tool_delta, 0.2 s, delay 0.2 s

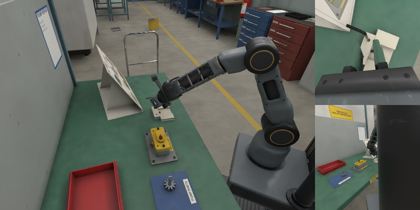R -6 549 782, -34 72 61, 75 -19 63, 24. Base. Camera 633, 0 59 81, 100 1 0

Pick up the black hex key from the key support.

R527503482510473445500 B500500500
